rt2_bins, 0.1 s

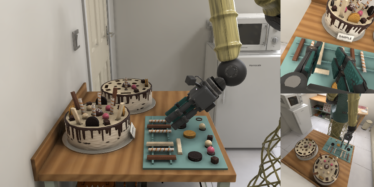R 666 15 105, 70 -24 -67, -37 -93 -5, 35. Base. Camera 1002 799 512, -26 -90 -35, -96 28 -2

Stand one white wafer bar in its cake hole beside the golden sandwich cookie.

0 128 131 123 124 126 130 176 128 128 128
